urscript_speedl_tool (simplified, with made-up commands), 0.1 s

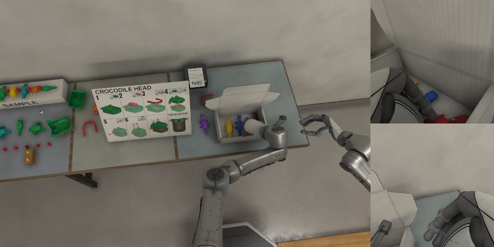R 494 1028 416, -76 64 12, 15 0 99, 24, tips 15 30 134, 24 71 136, 7 71 136, -11 72 131. L 312 1187 501, 17 91 38, 91 0 -41, 11, tips 15 -31 134, 17 -69 135, 7 -48 68, -11 -46 60. Base. Camera 1209, -2 92 39, 100 2 0

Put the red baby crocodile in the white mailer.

right: speedl(in_tool([0.000, 0.000, 0.000, 0.00, 0.00, 0.00]), a=5)
right: rq_move(194)
right: set_thumb([0.000, 0.000, 0.000])
right: set_index([0.000, 0.000, 0.000])
right: set_middle([0.000, 0.000, 0.000])
right: set_ring([0.000, 0.000, 0.000])
left: speedl(in_tool([0.000, 0.000, 0.000, 0.00, 0.00, 0.00]), a=5)
left: rq_move(255)
left: set_thumb([-0.010, 0.050, 0.020])
left: set_index([-0.010, -0.060, 0.020])
left: set_middle([0.000, 0.000, 0.000])
left: set_ring([0.000, 0.000, 0.000])
set_base([0.000, 0.000, 0.00])
